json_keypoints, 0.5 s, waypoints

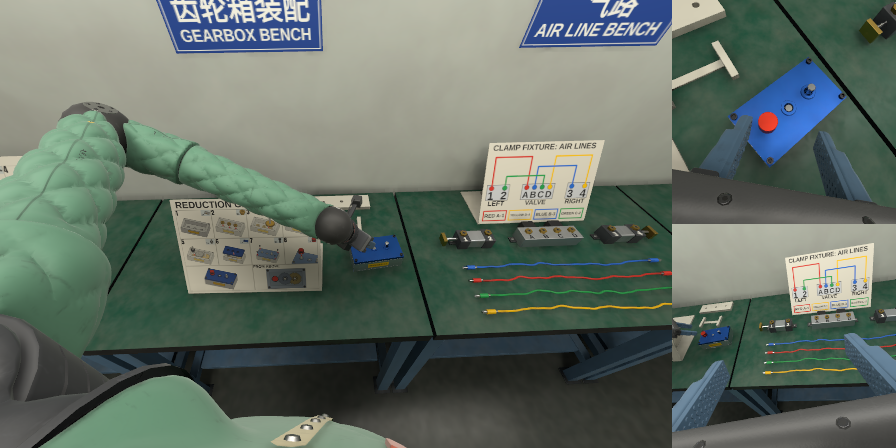R 420 -583 1372, 77 40 -50, 46 -89 1, 110. L 650 85 970, 55 -27 -79, -45 -89 -1, 60. Base. Head 16 47. Camera 136 18 1592, 65 19 -73, 28 -96 0
{"right": {"points": [327.9, -630.8, 1431.7, 390.5, -525.6, 1371.4, 450.4, -640.9, 1372.4]}, "left": {"points": [583.8, 118.1, 1064.3, 632.3, 49.6, 969.7, 668.2, 120.7, 970.2]}, "base": [0.0, 0.0, 0.000], "head": [0.279, 0.820]}

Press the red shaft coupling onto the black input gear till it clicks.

{"right": {"points": [327.5, -629.8, 1432.4, 390.2, -524.7, 1372.0, 450.1, -640.0, 1373.2]}, "left": {"points": [567.8, 144.9, 1118.7, 616.1, 76.3, 1024.1, 652.1, 147.4, 1024.5]}, "head": [0.278, 0.820]}
